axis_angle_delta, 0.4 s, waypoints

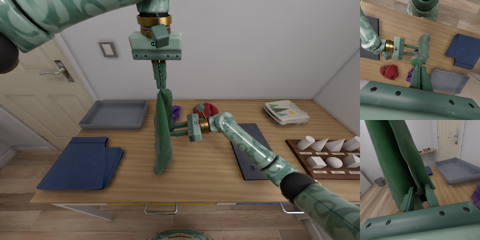R 476 37 195, 0 98 -22, 100 0 0, 26. L 469 53 414, 0 1 -100, 0 100 1, 3. Base. Head 0 46. Camera 146 0 597, 70 0 -72, 0 -100 0

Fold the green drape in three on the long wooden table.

right position: 0.0 0.0 0.0; rotation: 1.00 0.07 -0.02 0.2
left position: 0.0 0.0 0.0; gripper: 0.1
base: 0.0 0.0 0.0
